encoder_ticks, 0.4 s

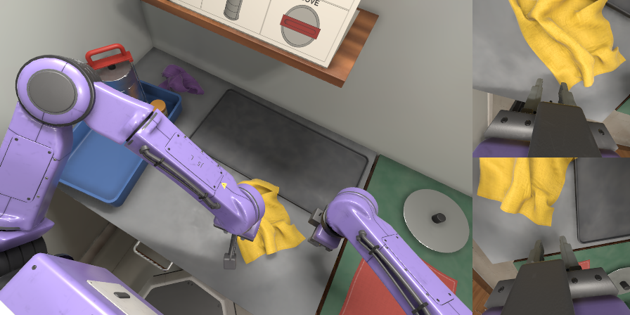R joints 118 49 55 112 -53 -84 -12, 468 -198 92, 1 1 -100, 100 3 1, 34. L joints 126 8 58 114 -45 -65 117, 360 -20 90, 2 0 -100, 21 -98 0, 34. Torso joints 682. Base. Camera 219 -79 798, 40 22 -89, 55 -84 4
3394,2600,2670,3324,1441,1096,1917,34,3483,2137,2707,3343,1533,1305,3381,34,682,0,0,2048

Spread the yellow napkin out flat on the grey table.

3346,2581,2689,3327,1403,1112,1765,34,3485,2102,2729,3338,1552,1309,3412,34,682,0,0,2048
